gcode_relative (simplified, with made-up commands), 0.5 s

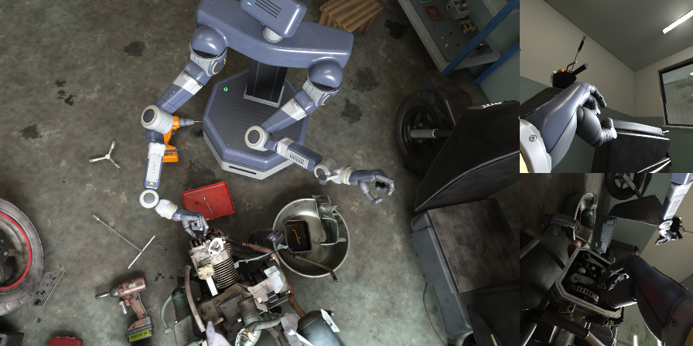R 659 -76 345, 69 58 -42, -63 78 5, 2, tips 15 38 124, 25 58 125, 6 52 124, -10 43 56, -22 42 51. L 453 484 677, 66 75 4, 41 -31 -86, 12, tips 18 -28 106, 17 -66 108, 6 -43 74, -10 -40 66, -22 -39 60. Base. Camera 881 61 1641, -38 1 -92, -24 97 11

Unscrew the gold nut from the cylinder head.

T1 G91 G1 X-0.6 Y0.3 Z0.8 A-45.8 B-20.1 C33.6 S0.0
T2 G91 G1 X0.0 Y0.0 Z0.0 A0.0 B0.0 C0.0 S12.8
